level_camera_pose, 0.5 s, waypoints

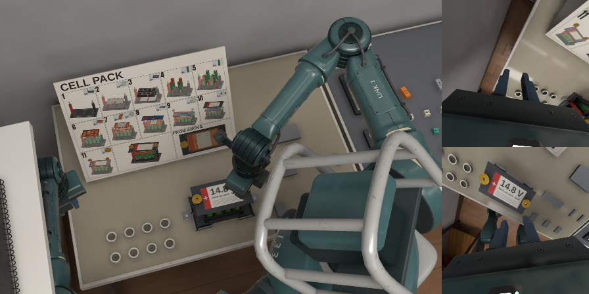R 73 1155 464, -1 100 0, 53 0 85, 32. L -346 1226 438, 0 100 -1, 86 0 50, 26. Base. Camera 2144, 1 90 44, 100 -2 0
R518789366499600500553500585032 L413807359500600499586500550026 B500500500

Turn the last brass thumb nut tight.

R519788366500600500553500585032 L413807360500600499586500551026
